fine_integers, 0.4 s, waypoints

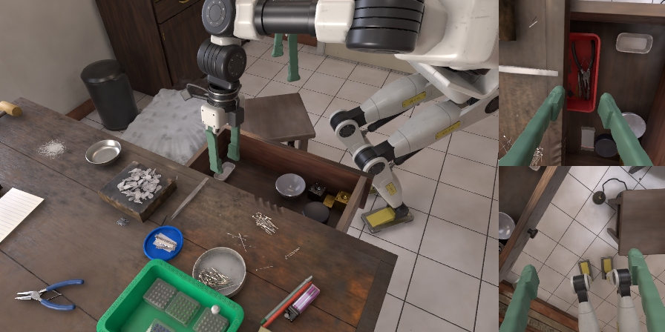R 509 51 267, 0 0 -100, 0 -100 0, 124. L 736 274 174, 10 11 -99, -76 -63 -15, 49. Camera 798 868 762, -14 -68 -72, -97 25 -5
50940,5088,26652,-31410,6,22,12400,73574,27399,17401,-27135,12740,-695,4852

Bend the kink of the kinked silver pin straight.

50941,5085,26640,-31408,7,22,12400,73460,27080,17361,-27816,11586,-723,4852
